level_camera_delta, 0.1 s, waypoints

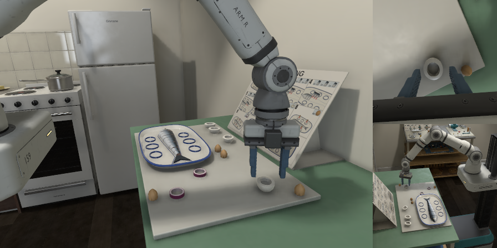R 180 270 474, 1 100 0, 98 -1 -18, 53. Camera 327, -1 29 96, 100 4 0

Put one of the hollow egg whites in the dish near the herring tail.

R496517501500500500500
